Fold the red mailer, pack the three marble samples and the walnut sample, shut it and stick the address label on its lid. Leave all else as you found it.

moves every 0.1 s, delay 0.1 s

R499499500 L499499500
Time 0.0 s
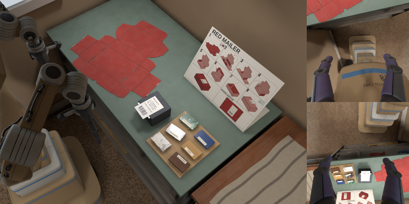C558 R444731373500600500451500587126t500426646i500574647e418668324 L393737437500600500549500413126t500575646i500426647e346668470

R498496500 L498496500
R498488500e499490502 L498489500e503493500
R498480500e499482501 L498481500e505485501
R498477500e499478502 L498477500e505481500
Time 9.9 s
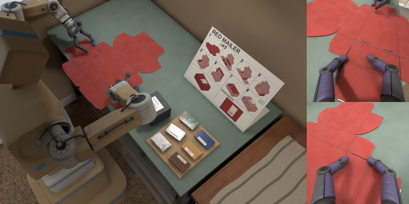C558 R469801465519570569590517459046t500469646i500531646e490720382 L411801531563563454453484413049t500531646i500466647e331736523

R486502468491503503500 L499503474494500496500i500506499
R500502474493502503500 L510502476495499497500i500505500
R504502483495501502500i500500501 L513501479496499498500
R502500492 L509501485
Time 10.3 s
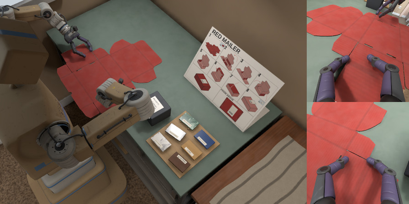C558 R463801451519579559587515453043t500469646i500528646e489716382 L411801520568555452454481413042t500531646i500473646e322739520

R503493493498500501500 L505501490498500499500i500500501
R505485491499502503500i500501501 L503500494
R501481491503511510500 L501495502i500498501
R494482493507522518500e504493494 L503491509498501500500i500497501
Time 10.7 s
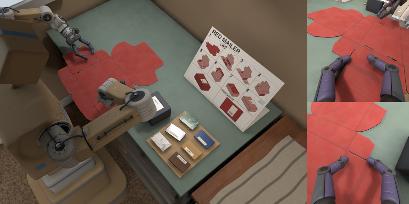C558 R465799448518580557586515451046t500469646i500531647e490713380 L413801518569553451454480413041t500531646i500474646e322739519

R489484494511531526500e505501493 L510492516493499500500i500497501
R487486494514537533500e507507489 L517496520487496499500i500497500
R485488494514540537500i500500499 L521498521484495499500
R484490495513538538500 L519498519485495499500
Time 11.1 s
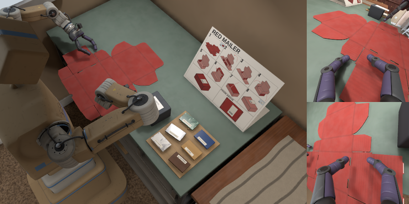C558 R460791445514576563537555425046t500469646i500531647e493714376 L418799526572545446457469416044t500531646i500471647e337742522

R483491495512538541500 L512497513491497499500
R483492494511537541500
R481493494510537543500
R481494495508536544500
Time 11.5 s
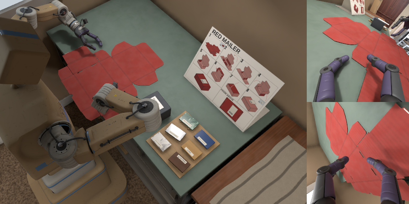C558 R454788444508571570466568435046t500469646i500531646e495718373 L422799531574538444459459418045t500531646i500470647e347741522

R481495495507534545500e504516489
R482496495506533545500
R482496495504532546500
R480496495502531547500
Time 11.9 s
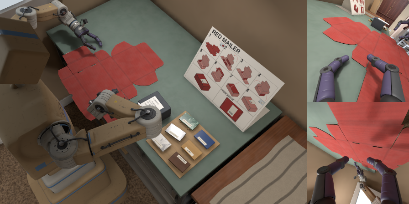C558 R444786442499565576403519483046t500469646i500531646e497727368 L422799531574538444459459418045t500531646i500470647e347741522

R480497495501530548500 L500498498
R480500494500529549500
R482500494498529549500
R482501495496528549500e498530479
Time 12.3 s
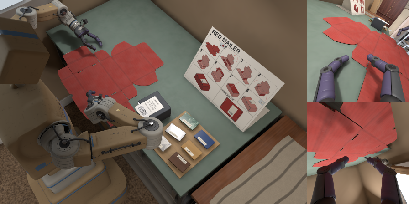C558 R437786441490561579412458522046t500469646i500531646e497737363 L422799531574538444459459418045t500531646i500470647e347741522

R482502496495526549500e496529477
R482504495493525549500
R483505494492524548500
R484506495490524549500
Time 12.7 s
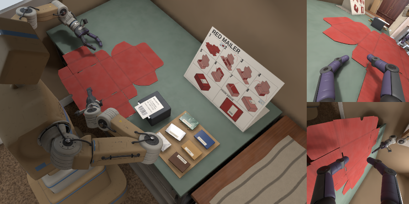C558 R429788439480556580479418552046t500469646i500531646e495749355 L422799531574538444459460418045t500531646i500470647e347741522

R485509495487524550500
R488512495486523548500
R491514494488518539500
R493515494490514531500e494511486
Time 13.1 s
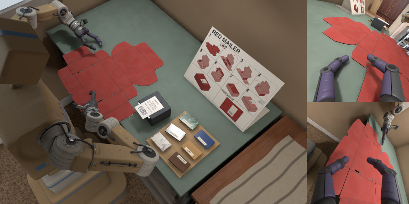C558 R422793437468552580562448559046t500469646i500531646e490761345 L422799531574538444459459418045t500531646i500470647e347741522

R495509496494508518500e497504494
Re499501499
hold
hold
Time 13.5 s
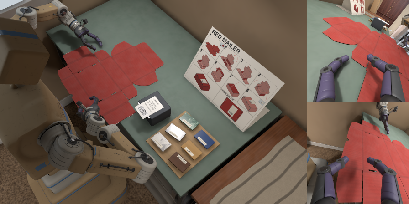C558 R420796436465550579577468555046t500469646i500531646e489763343 L422799531574538444459460418045t500531646i500470647e347741522

hold
hold
L499497497
L499496496
hold
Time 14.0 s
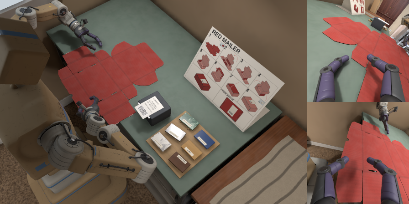C558 R420796436465550579577467555046t500469646i500531646e489763343 L422798531574538444459459418045t500531646i500470647e347741522

hold
Lt500503500i500501500
Lt500523500i500519500
L500498498t500522500
Lt500518500
